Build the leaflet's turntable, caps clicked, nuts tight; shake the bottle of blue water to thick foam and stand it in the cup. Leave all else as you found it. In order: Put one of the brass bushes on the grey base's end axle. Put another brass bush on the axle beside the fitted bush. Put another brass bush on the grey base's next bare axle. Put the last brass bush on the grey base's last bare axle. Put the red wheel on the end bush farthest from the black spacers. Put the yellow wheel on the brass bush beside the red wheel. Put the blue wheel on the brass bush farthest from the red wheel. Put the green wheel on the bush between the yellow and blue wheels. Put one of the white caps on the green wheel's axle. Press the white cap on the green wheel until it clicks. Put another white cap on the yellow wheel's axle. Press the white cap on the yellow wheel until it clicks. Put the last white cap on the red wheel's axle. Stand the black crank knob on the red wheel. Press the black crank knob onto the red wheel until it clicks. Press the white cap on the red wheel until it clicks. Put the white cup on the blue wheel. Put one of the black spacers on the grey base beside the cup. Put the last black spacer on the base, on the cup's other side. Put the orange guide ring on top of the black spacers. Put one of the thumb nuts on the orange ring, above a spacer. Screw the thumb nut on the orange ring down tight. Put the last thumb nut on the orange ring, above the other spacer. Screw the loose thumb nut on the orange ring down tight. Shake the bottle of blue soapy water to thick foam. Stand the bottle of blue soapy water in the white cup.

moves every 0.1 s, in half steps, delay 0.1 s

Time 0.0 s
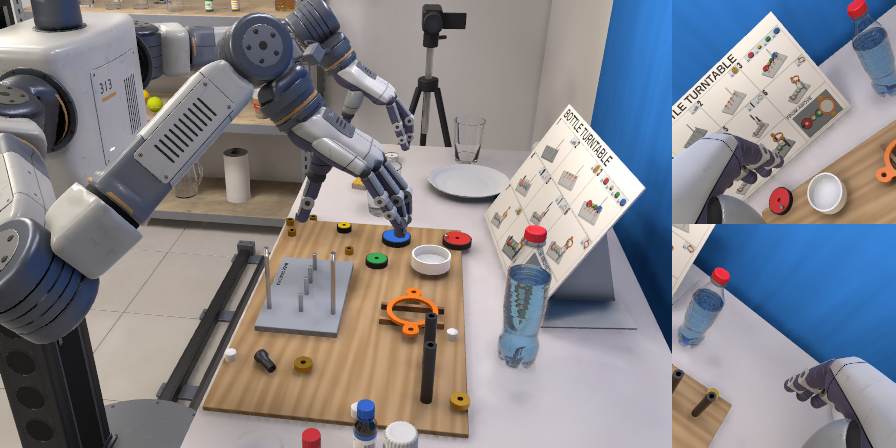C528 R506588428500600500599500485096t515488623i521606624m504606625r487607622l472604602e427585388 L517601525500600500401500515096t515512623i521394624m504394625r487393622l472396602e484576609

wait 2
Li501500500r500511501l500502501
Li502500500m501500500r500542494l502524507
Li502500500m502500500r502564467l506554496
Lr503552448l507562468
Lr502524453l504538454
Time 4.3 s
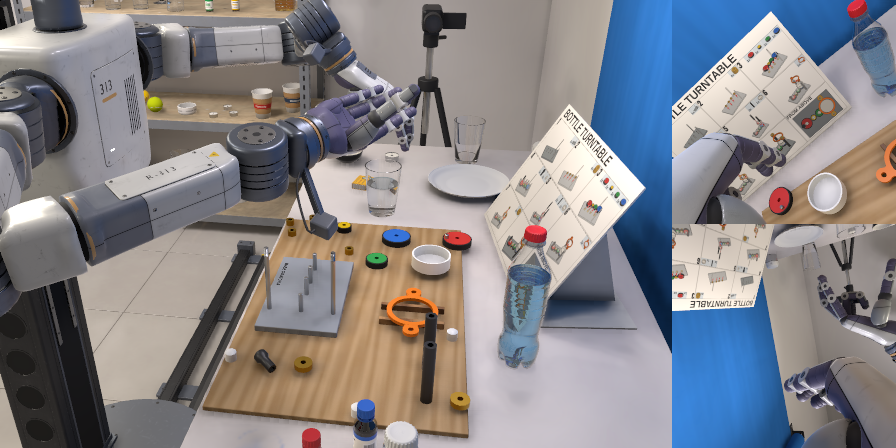C528 R526563457590458513506540591096t515488623i521606624m504606625r487607622l472604602e414577382 L517601525500600500401500515096t515512623i524395624m506394625r490460567l479461560e484576609

R519554462584536573500e507498503
R508560467584538570500e506496501
R498568472583540569500e507504503
R488570476578542565500e506502501
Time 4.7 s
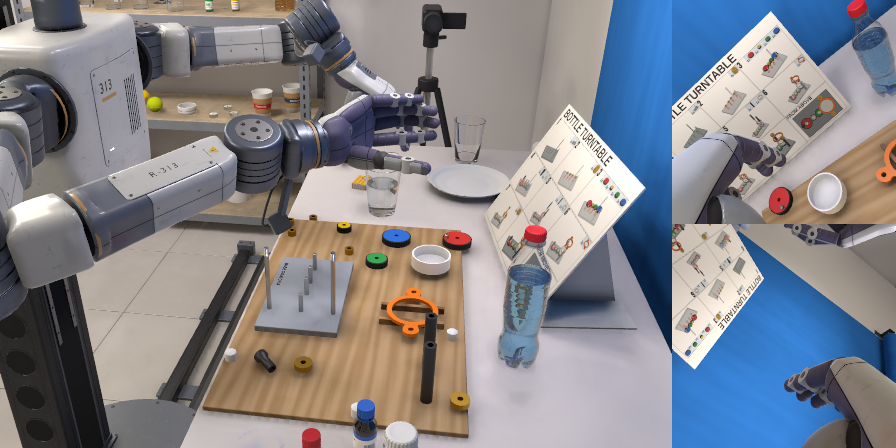C528 R529576448597512478524490597096t515488623i521606624m504606625r487607622l472604602e415577382 L517601525500600500401500515096t515512623i524395624m506394625r490460567l479461560e484576609

R479570481573542561500e507498503
R471570486568544557500e506500501
R465564493561544552500e506500501
R459562495558546550500e506500501
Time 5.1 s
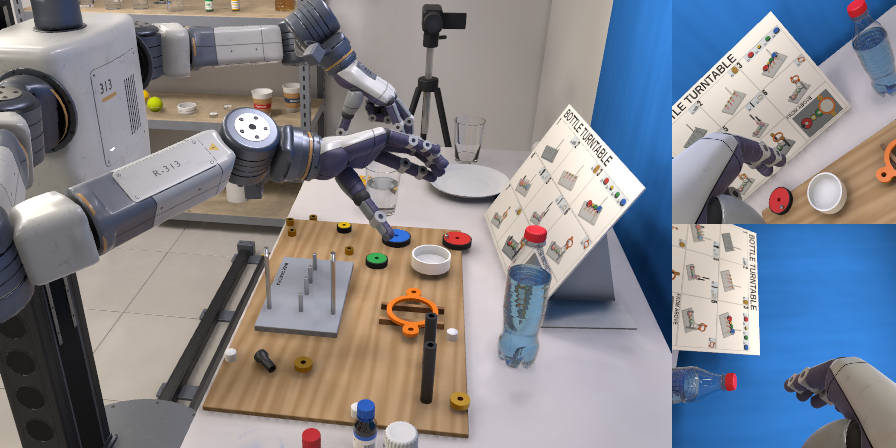C528 R524592444572563471560464571096t515488623i521606624m504606625r487607622l472604602e416577383 L517600525500600500401500515096t515512623i524395624m506394625r490460567l479461560e484576609

R458556496551544545500e507496503
R456552497546544541500
R456546500539544538500
R454540501534542535500
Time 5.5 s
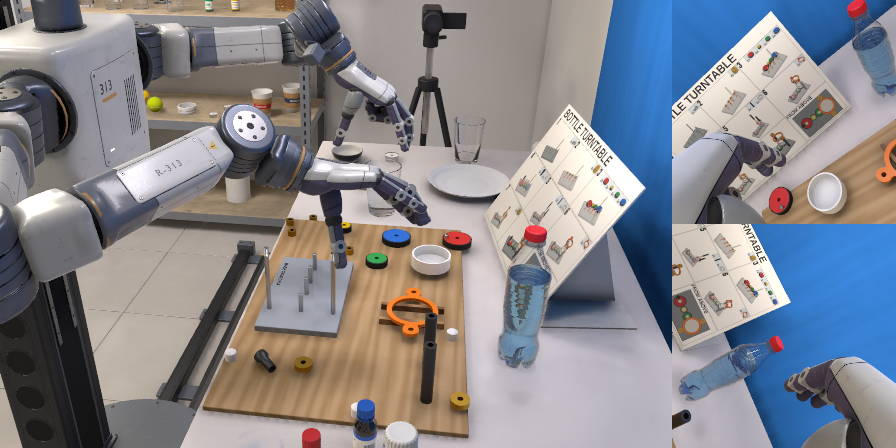C528 R514605443540589480588468534096t515488623i521606624m504606625r487607622l472604602e417577383 L517601525500600500401500515096t515512623i524395624m506394625r490460567l479461560e484576609

R456534500528538532500
R459530497524536527500e504494502
R463526499520532525500
R466522500515528521500
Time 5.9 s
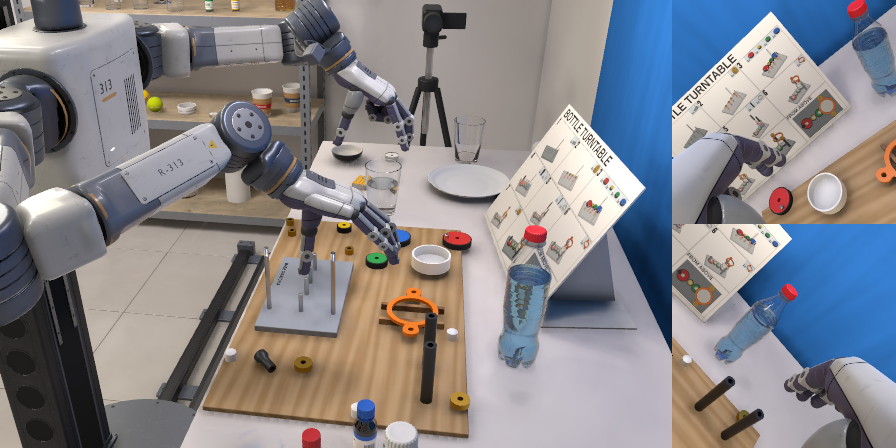C528 R504612444516598492599484504096t515488623i521606624m504606625r487607622l472604602e418577383 L517600525500600500401500515096t515512623i524395624m506394625r490460567l479461560e484576609

R468518500511526519500
R474514499510522515500
R482510498508516511500
R484508499504512509500
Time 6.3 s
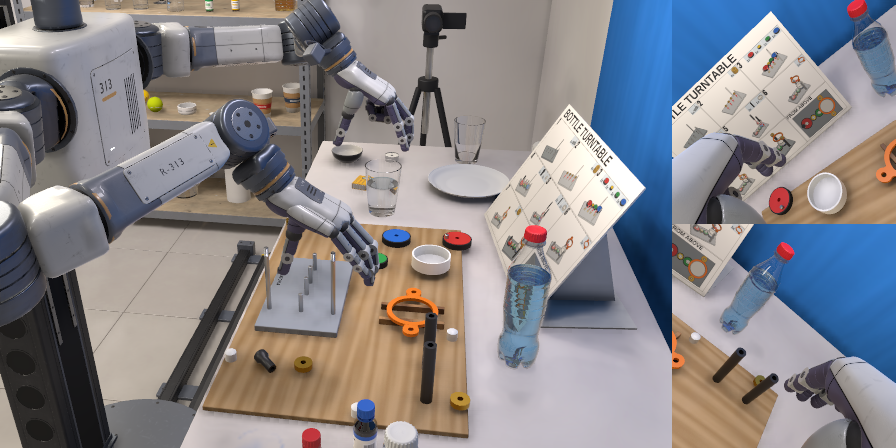C528 R498616444504600499599496486096t515488623i521606624m504606625r487607622l472604602e419577383 L517601525500600500401500515096t515512623i524395624m506394625r490460567l479461560e484576609

R490504500502508506500
hold
hold
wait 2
Ri501500500r500489501l500498501
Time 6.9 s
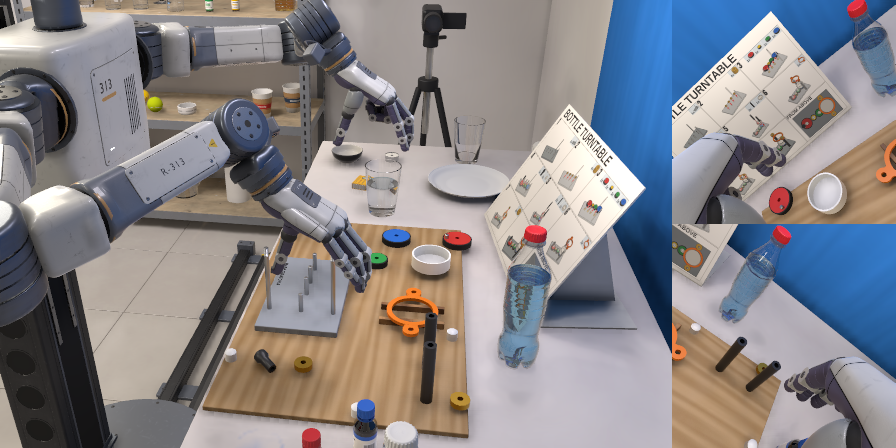C528 R496617444500600500598500481096t515488623i521606624m504606625r487607622l472604602e419577384 L517601525500600500401500515096t515512623i524395624m506394625r490460567l479461560e484576609

Ri502500500m501500500r500458494l502476507
Rm502500500r502436467l506446496
Ri502500500m502500500r503448447l507438468
Rr502476456l504462454
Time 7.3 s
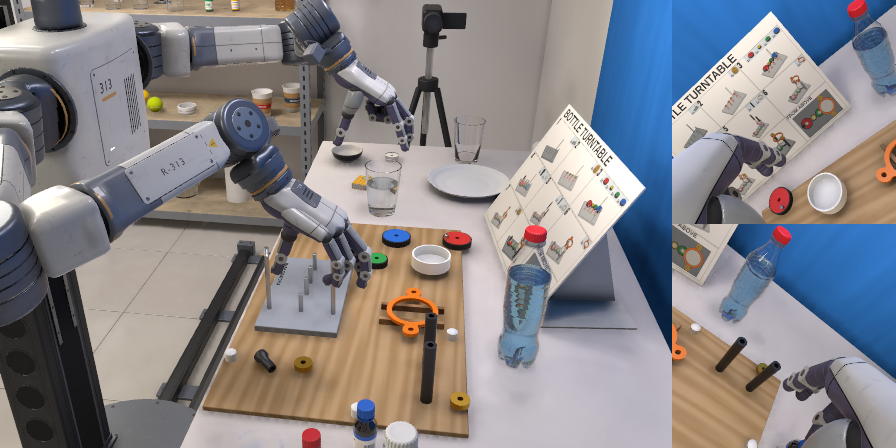C528 R496617444500600500598500481096t515488623i523606624m505606625r488551604l476564606e419577384 L517601525500600500401500515096t515512623i524395624m506394625r490460567l479461560e484576609

Rl502488463
Rl500501483
Rr500501495l501500494 Lt500499500i500501500m500501500
Rr500500498l500500498 L496510505500498500500t500488501i500515501m500512500
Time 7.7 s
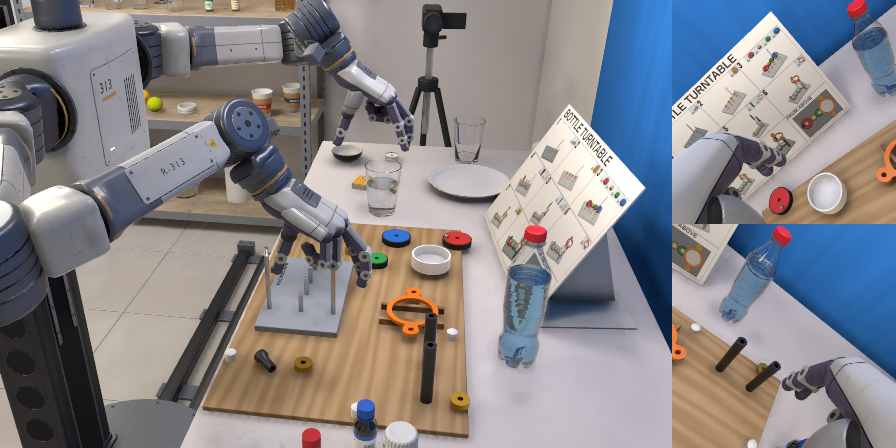C528 R496616444500600500598500481096t515488623i524605624m506606625r490540570l478539561e419577384 L517601525500600500401500515096t515512623i524395624m506394625r490460567l479461560e484576609

Rr500500498 L493528515500496500500i500515501
Rr500500498 L487556524500492500500t500486501i500513500m500512500
Rr500500498 L485584530500488500500t500489500i500511500m500512500
L484604533500484500500t500487500i500512500m500512500
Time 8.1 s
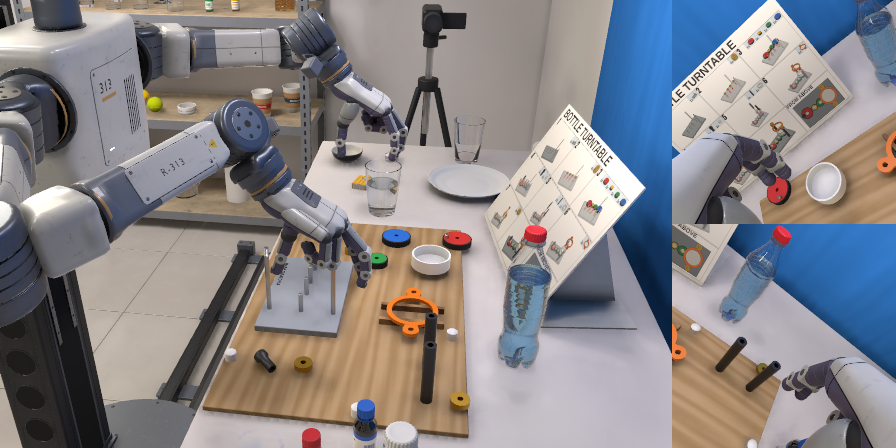C528 R496617444500600500598500481096t515488623i524605624m506606625r490540567l478539560e419577384 L516608529500600500401500511074t515498624i524411625m506407625r490460567l479461560e483579611

L483620534500480500500t500487500i500512500m500512500e475556530
L481622536500480500500t500488500i500512500m500512500e472556530
L480618534500482500500t500490500i500511500m500512500e473552524
L483608532500482500500t500491500i500505500m500512500e474548519
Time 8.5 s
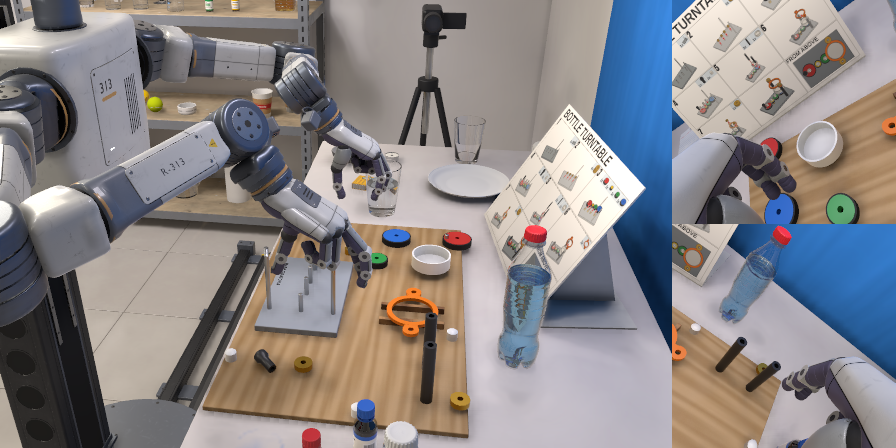C528 R496617444500600500598500481096t515488623i524605624m506606625r490540566l478539560e419577384 L512632536500600500400500497044t515483624i524426625m506423625r490460567l479461560e478590617

L485596528500484500500t500492500i500504500m500505500e476542515
L487582524500486500500t500497500m500504500e480536509
L489570520500490500500t500501500i500501500m500501500
L493556515500492500500t500494498i499504499m500505498r500499498l500500499
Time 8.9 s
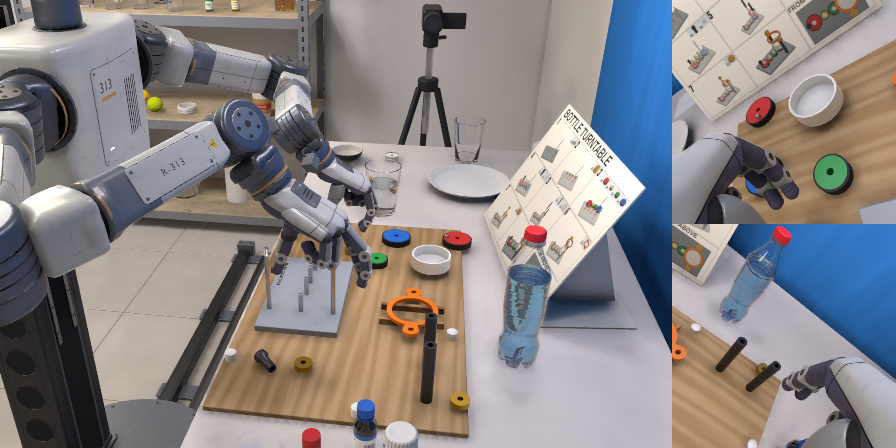C528 R496617444500600500598500481096t515488623i524605624m506606625r490540566l478539560e419577384 L509651541500600500401500487029t515476625i524431625m506431625r490460567l479461560e473599621

L497542510t500499500i500501500m500501500r500499500l500501500
L498528504502496499500t500493498i500504499m500503499r500500499l500500499
L498512501t501489498i500505499m500504499r500500497l500500497
L500502500500500500500t500501500i500499500m500499500r500500501l500500501
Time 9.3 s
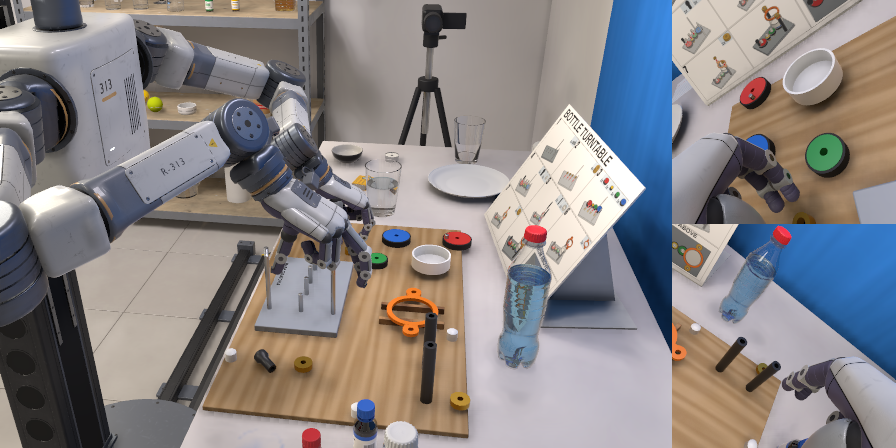C528 R496616444500600500598500481096t515488623i524605624m506606625r490540566l478539560e419577384 L508659543500600500401500483022t515471623i524434625m506434625r490460566l479461559e471604621

L500498500r500500501l500500501
Lt499508502
hold
hold
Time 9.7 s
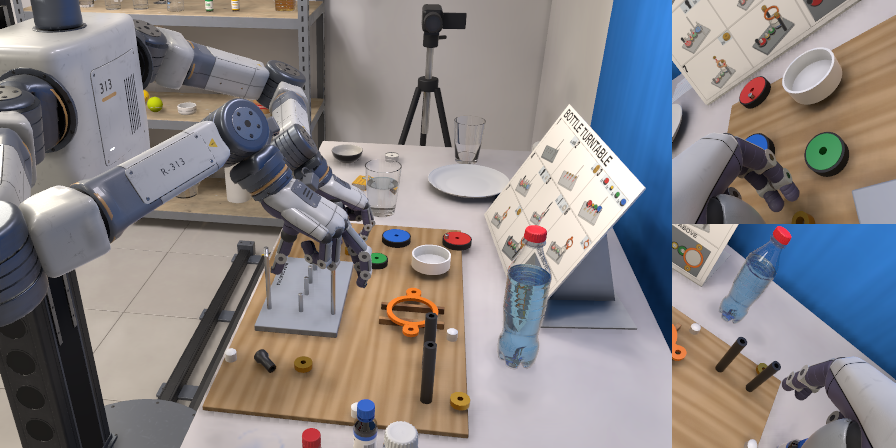C528 R496616444500600500598500481096t515488623i524605624m506606625r490540566l478539560e419577384 L508659543500600500401500483027t515475624i524433625m506433625r490460566l478461559e471604621

L500502500
L500508500
L500512500
L500512500
L500510500
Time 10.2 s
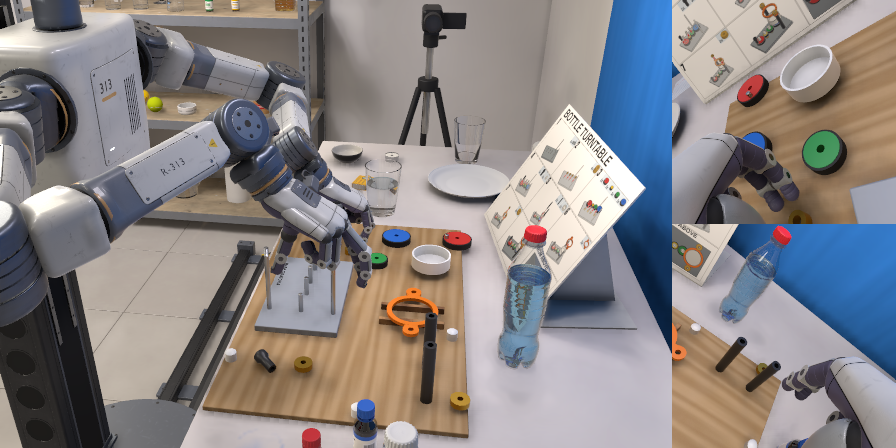C528 R496617444500600500598500481096t515488623i524605624m506606625r490540566l478539560e419577384 L508660543500600500401500484027t515475625i524433625m506433625r490460566l478461559e470604621

L500510500
L501512502
L501512502
L500508500
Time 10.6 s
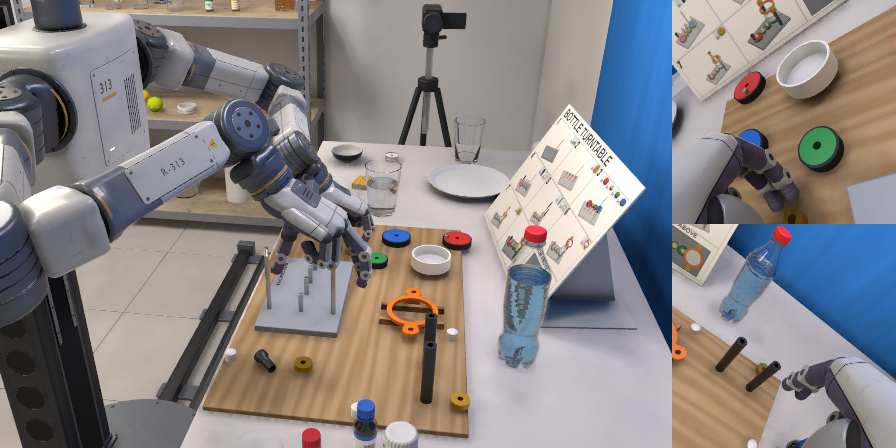C528 R496617444500600500598500481096t515488623i524605624m506606625r490540566l478539560e419577384 L508663543500600500401500484027t515475625i524433625m506433625r490460566l478461559e470605621

hold
hold
L500500500t500497500
Lt500494500i500504501m500504501
Lt500494500
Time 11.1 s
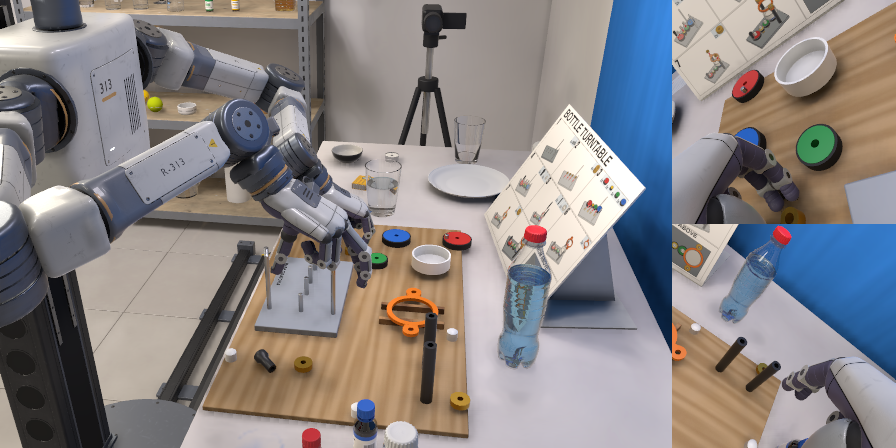C528 R496617444500600500598500481096t515488623i524605624m506606625r490540566l478539560e419577384 L508663543500600500401500484026t515473625i524433625m506433625r490460566l478461559e470606621

Lt500495500i500505500m500504500
Lt500495500i500507500m500506500
Lt500495500i500507500
Lt500495500i500506500m500505500
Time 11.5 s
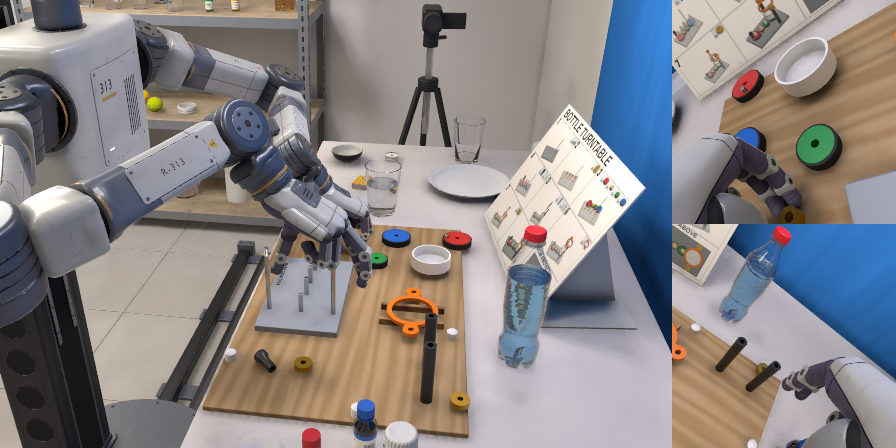C528 R496617444500600500598500481096t515488623i524605624m506606625r490540566l478539560e419577384 L508663543500600500401500484013t515467625i524439626m506439626r490460566l478461559e470606621

Lt500497499i500502499m500501499
Lt501492497i499503498m500503498r500500499l501500499
Lt502488496i499505498m500505498r500500497l501500497
Lt502489497m500505498
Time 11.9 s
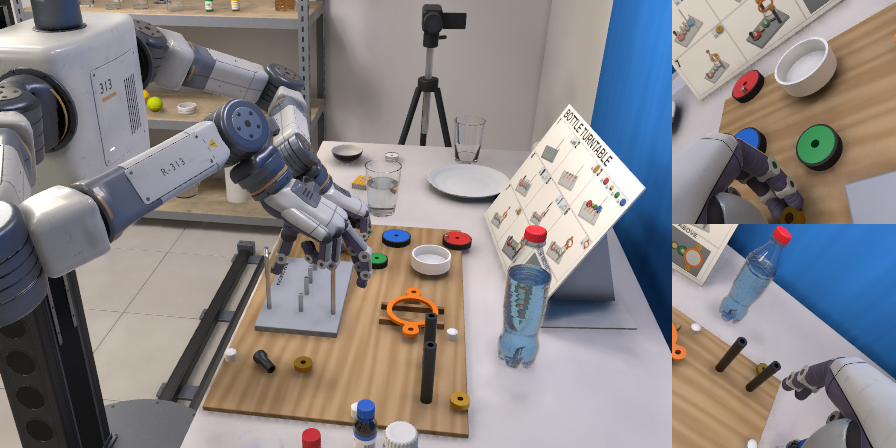C528 R496617444500600500598500481096t515488623i524605624m506606625r490540566l478539560e419577384 L508663543500600500401500484010t515466624i524441626m506440625r490460565l479461559e470606621

L498486497t501492498i499504499m500504498r500500497
L494464495t501493498i499505498r500500497l501499498e509484499
L481450477500512500500l501499498e514478495
L463450455500528500500r500500497l501499498e518480487
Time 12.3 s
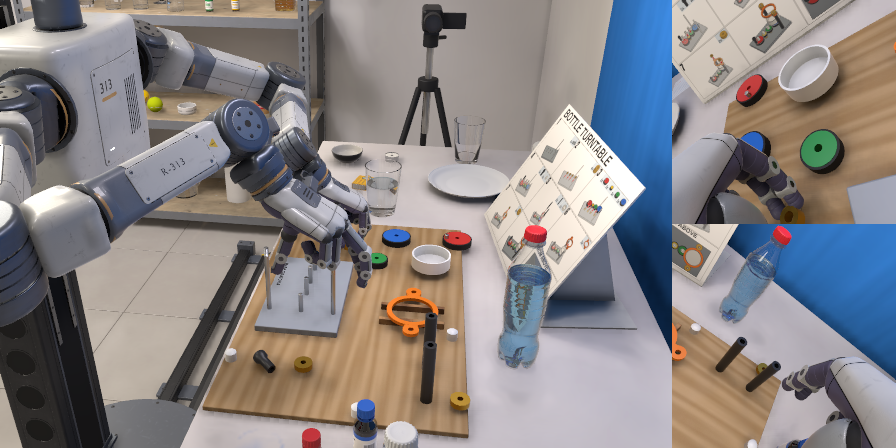C528 R496616444500600500598500481096t515488623i524605624m506606625r490540566l478539560e419577384 L507659542500600500401500484009t515465624i524441626m506440625r490460562l479461556e471605621

L450458440500540500500t502492498r500500497l500500498
L448466437500542500500
L452476443500536500500r500499498l500500498
L460482450500530500500
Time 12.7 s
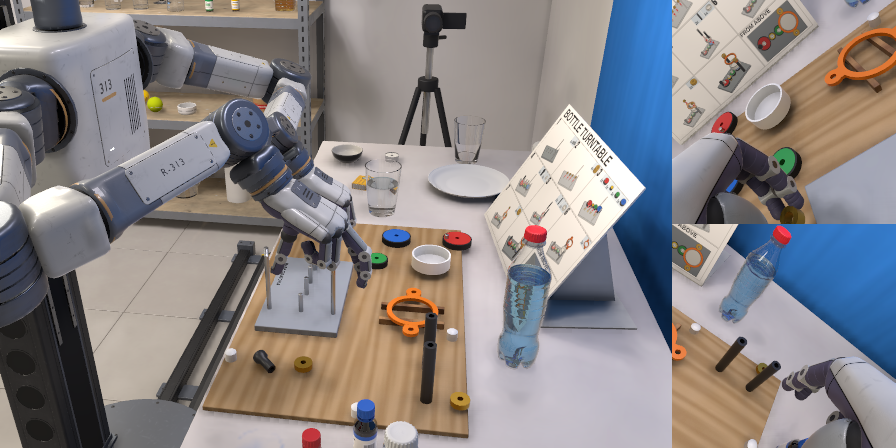C528 R496617444500600500598500481096t515488623i524605624m506606625r490540566l478539560e419577384 L498651530500600500401500510009t515466624i525442625m506441625r490460559l479460553e474602618

L467492460500524500500
L476500470498514501500r500499498l500499499
L486504483498506501500
L494504492
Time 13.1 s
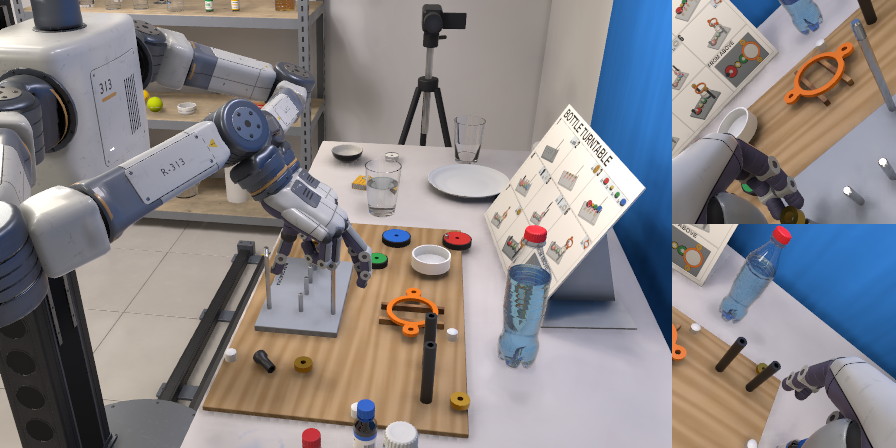C528 R496617444500600500598500481096t515488623i524605624m506606625r490540566l478539560e419577384 L492649523500600500403500524009t515466624i525442625m506441625r490459557l479459552e476603613

L499502498r499498499l500499499
hold
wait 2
L500502503
L500504503
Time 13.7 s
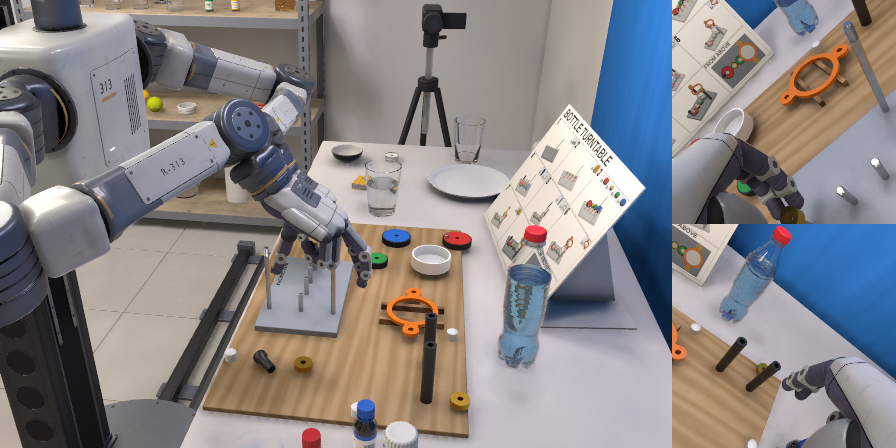C528 R496617444500600500598500481096t515488623i524605624m506606625r490540566l478539560e419577384 L491650522500600500403500525009t515466624i525442625m506441625r490457556l478458551e477603612

L498508501e501496502
L500510500
L500510500
L500512500t503491498i498505499
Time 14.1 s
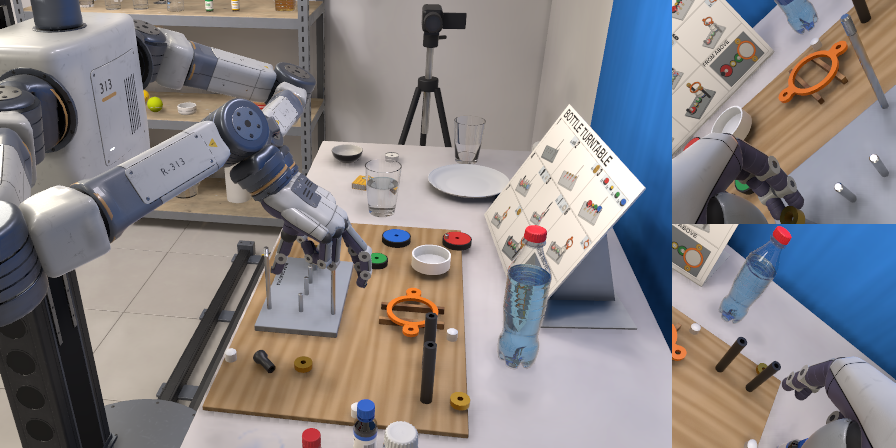C528 R496616444500600500598500481096t515488623i524605624m506606625r490540566l478539560e419577384 L491651523500600500403500525009t515466624i525442625m506441625r490457556l478458551e477603612

L500512500
L500512500
L500510500
L500510500
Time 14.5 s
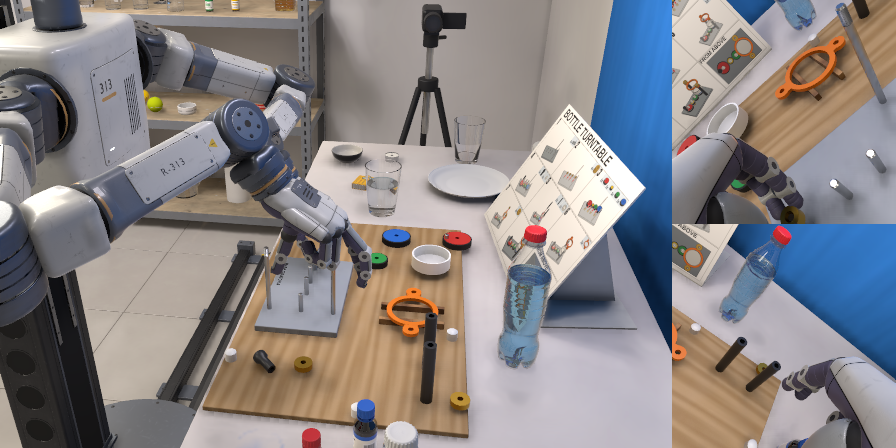C528 R496617444500600500598500481096t515488623i524605624m506606625r490540566l478539560e419577384 L491654523500600500403500525009t516465625i524441626m506441625r490457556l478458551e476604612

L500512500
L500512500
L500512500
L500510500
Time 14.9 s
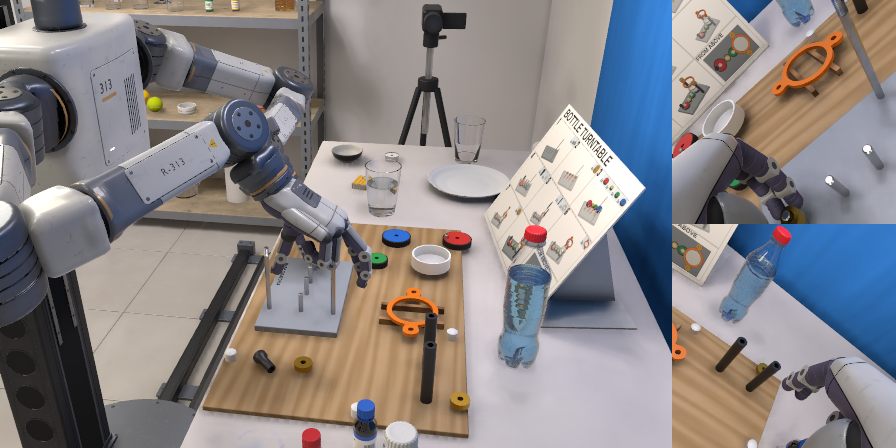C528 R496617444500600500598500481096t515488623i524605624m506606625r490540566l478539560e419577384 L491656523500600500403500524009t516465625i524441626m506441625r490457556l478458551e475605612

L500510500t501492497i499506498m500503499
L500510500
L500512500
L500512500
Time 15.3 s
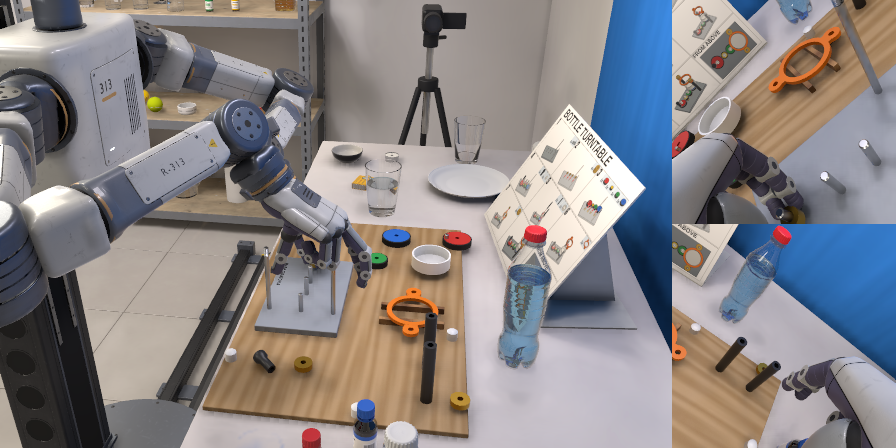C528 R496617444500600500598500481096t515488623i524605624m506606625r490540566l478539560e419577384 L491658523500600500403500525009t515465624i524441626m506440625r490457556l478458551e475606613

L500512500
L500510500
hold
hold
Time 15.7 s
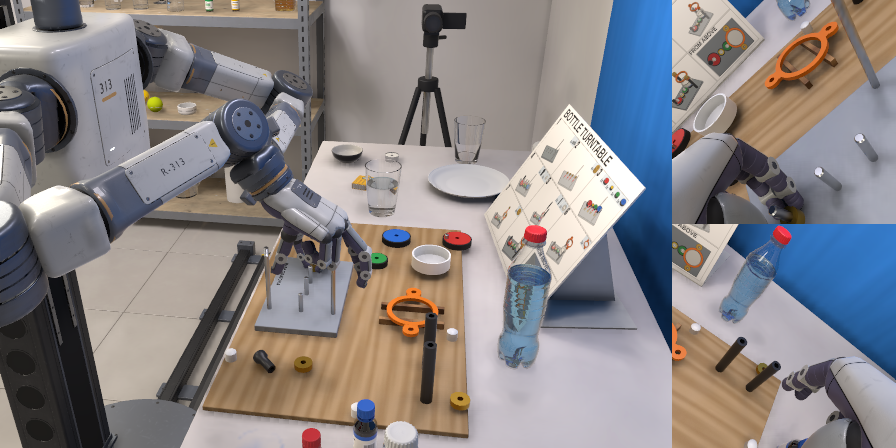C528 R496616444500600500598500481096t515488623i524605624m506606625r490540566l478539560e419577384 L491661523500600500403500524009t515465624i524441626m506440625r490457556l478458551e474608613

R500500503t500501500i500499500m500499500 Li499505498
R496496522500496500500t500512501i500485501m500488500 L500500500t501496499i499502499m500501499
R494492546500492500500i500485501 L500498500t500501500i500499500m500499500
R490502573500484500500t500514501i500487500m500488500 Lt500502500i500498500m500498500
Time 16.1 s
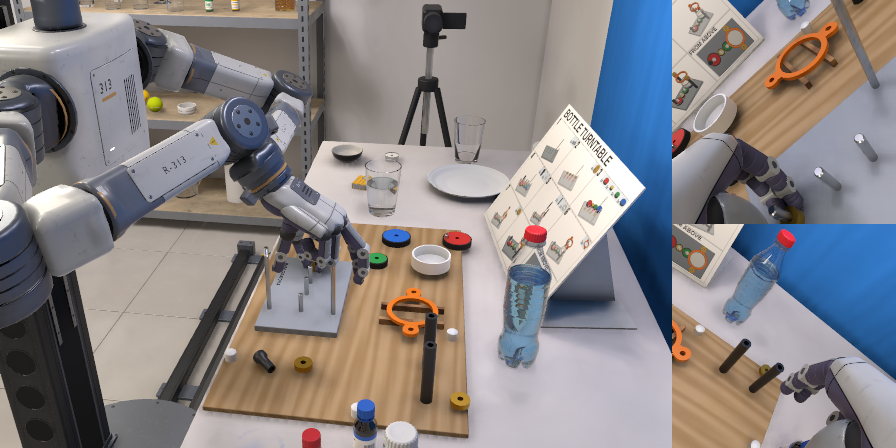C528 R495616447500600500599500483089t515494624i524596626m506600625r490540566l478539560e420577384 L491660523500600500403500524010t515466624i524441626m506440625r490457556l478458551e474608613

R487518595500478500500t500511500i500489500m500488500e559506527 L501492502t500504500i500496500m500496500
R484532612500474500500t500513500i500488500m500488500e572514539 L503474508t500506500i500493500m500494500r500502502l500501502
R484536622500472500500t500513500i500488500m500488500e581522548 L507452520t500504500i500495500m500496500r500501504l500501503
R481540629500470500500t500512500i500488500m500488500e585528557 L513438550r500502507l501502506
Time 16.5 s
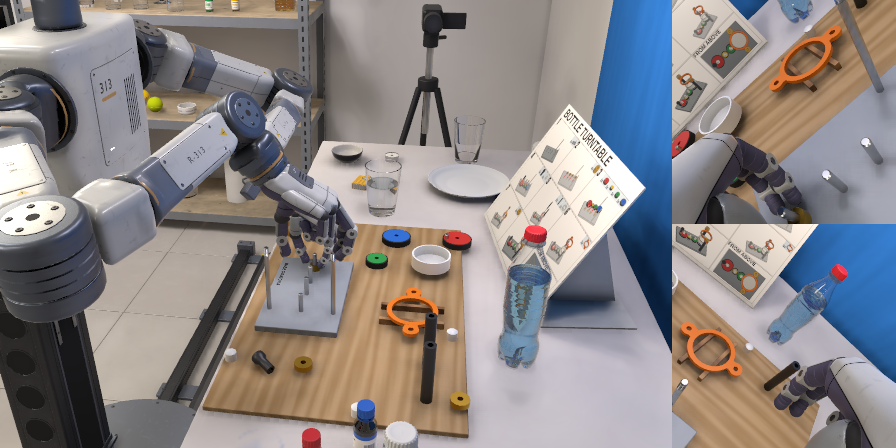C528 R492620467500600500600500499059t515510624i524581625m506585625r490540566l478539560e431579389 L492657524500600500403500524020t515471624i524435626m506435625r490458557l478459551e475606613

R481540629500468500500t500510500i500489500m500488500e584528566 L521434578l501501503
R480540627500468500500t500509500i500495500m500488500e579528574 L529434602i500501500r500500504
R481540629500468500500t500508500i500496500m500495500e577528580 L532432614r500500502l500500502
R483538628502470499500t500503500m500496500 L533432619501498502500r500500502
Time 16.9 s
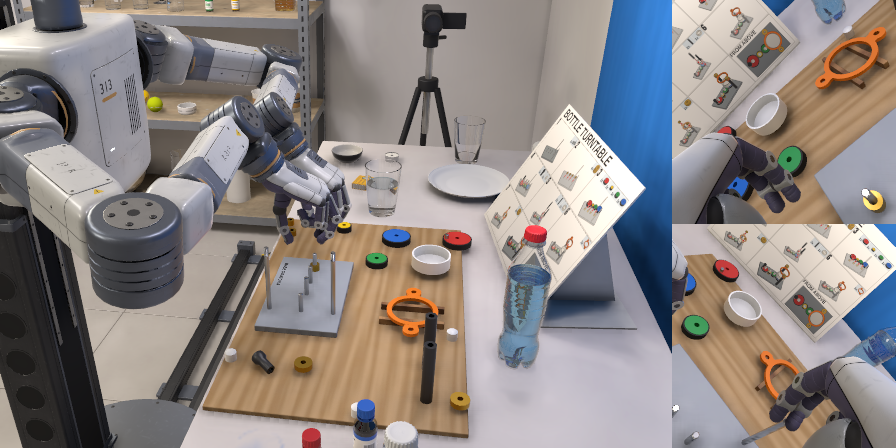C528 R488628493500600499598500521033t515522625i524570625m506570626r490540566l478539560e449584403 L496644540500600500403500524022t515472624i524434626m506434625r490459563l478460556e469596628

R482540626503470500500t500499500i500499500m500499500 L533432619r500500502
R482540626501470502500t500505499i499496499m500495499r500500499l501500499 L532434614500498500500r500500502l500500502
R482540626500468500500t500501500i500499500m500499500r500501500l501500500e550528605 L532438610
R482540626502468499500t500507499i500497499m500497499r500500499l500500499e541522603 L528446598r500501501
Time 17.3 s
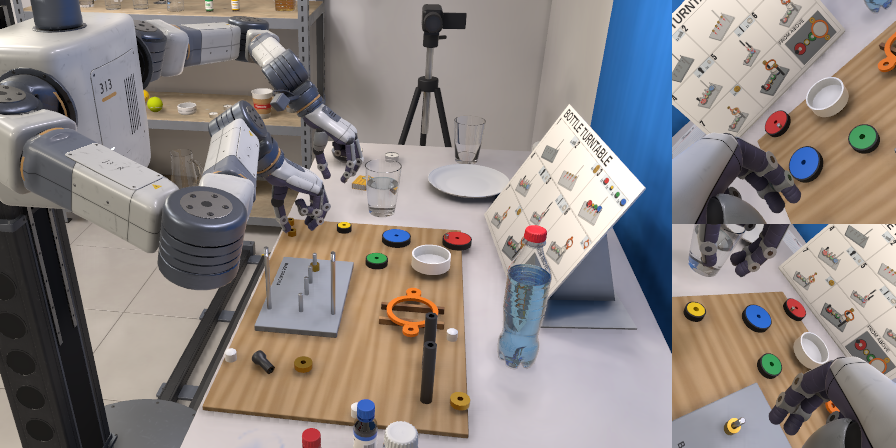C528 R485636519499600500591501541026t515526624i523567625m506567625r490540566l479539560e462591422 L503630564500600500403500523022t515472624i524435626m506434625r490459565l478460558e451583647

R482540626502468499500t500499500i500501500m500502500r500500501l500500501 L526450589l501500501
R482538620500472500500l500501500 L522460575
R485538614500472500500l501500500 L518470563500498500500
R486540598502476499500e509520582 L515484548
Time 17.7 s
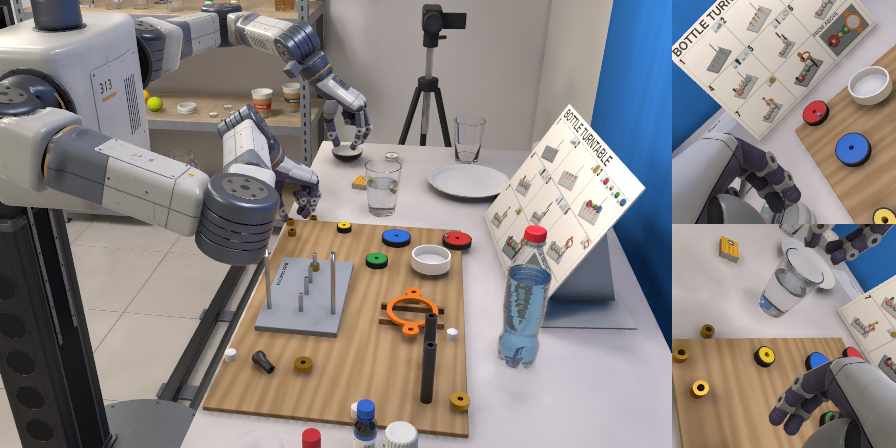C528 R481644544500600499580501560026t515526624i523567625m506568625r490540567l479539560e469596443 L508620581500600500403500523022t515472624i524435626m506434625r490460566l479460559e436576655

R487542583502478499500 L510494535
R491542560502484499500 L506500518
R494544543503490500500r500500499e488540535 L502500506
R497542524e479554519
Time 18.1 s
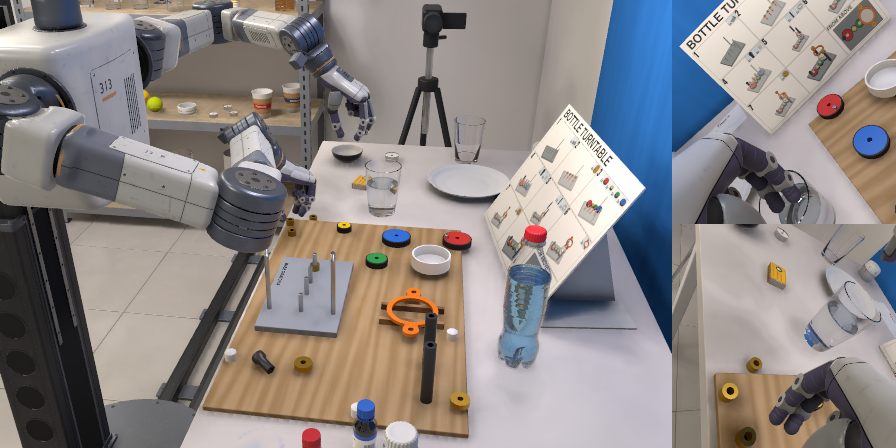C528 R478653560500600499571500571027t515526624i523567625m506568625r490540567l479539560e470600458 L509619588500600500403500523022t515472624i524435626m506434625r490460566l479460559e431574656

R499534513500498500500e477556509
R500520503e484536502
R500508500
hold
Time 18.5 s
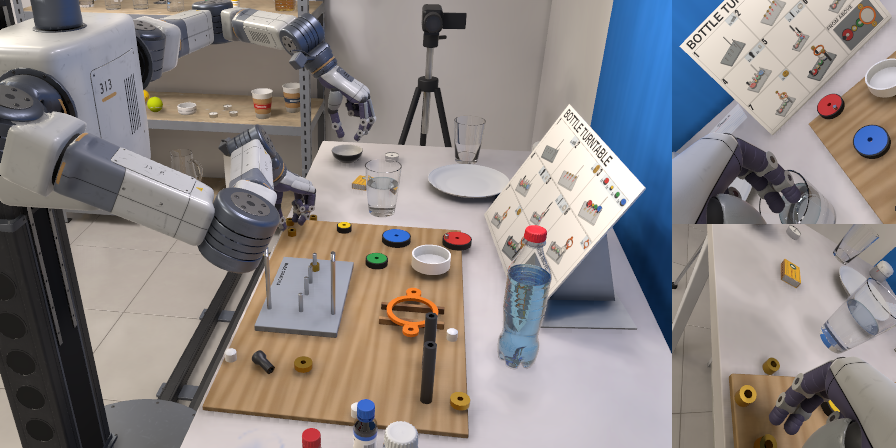C528 R478659562500600500570500572027t515526624i523567625m506568625r490540566l479539559e467610461 L509619588500600500403500522022t515472624i524435626m506434625r490460566l479460559e431574656

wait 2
R500502500
R500506500e493514500
R500510500e487524499
R501510502e486526500
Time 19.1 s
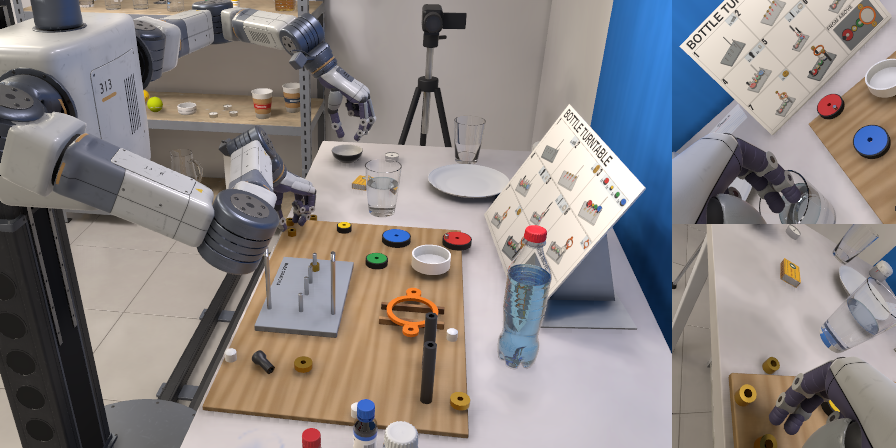C528 R478659562500600500570500572027t515526624i523567625m506568625r490540566l479539559e466611461 L509619588500600500403500522022t515472624i524435626m506434625r490460566l479460559e431574656

R501512502e488520501
R500512500
R500512500
R501510502
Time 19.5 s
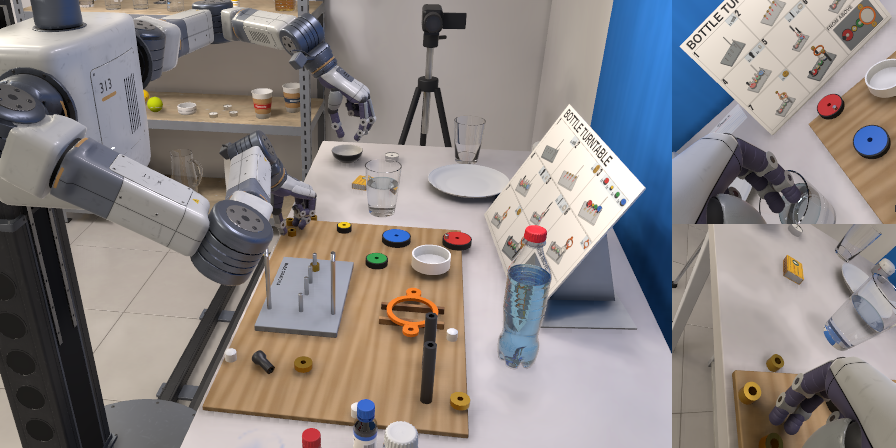C528 R478662563500600500570500572027t515526624i523567625m506568625r490540566l479539559e464615461 L509619588500600500403500522022t515472624i524435626m506434625r490460566l479460559e431574656

R501508502
R500504500
hold
hold
